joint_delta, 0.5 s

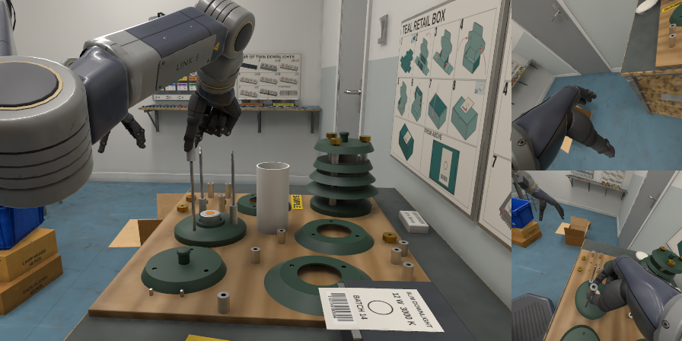R joints 79 61 -77 107 95 -78 -8, 398 -211 201, -25 32 -91, 79 62 0, 5, tips 15 32 124, 16 59 126, 7 44 66, -10 42 59, -22 41 54. L joints 17 9 1 119 11 -92 -14, 435 273 119, 0 0 -100, -100 0 0, 96, tips 15 12 123, 21 -106 124, 4 -106 125, -13 -107 122, -28 -104 102. Torso joints 587. Base. Camera 67 -813 321, 60 76 -25, 79 -62 0

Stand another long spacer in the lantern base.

R525452437481456533448495t502511497i502489496m500500498r500501498l501501498 L500498500499500503499500 T501 B500500500
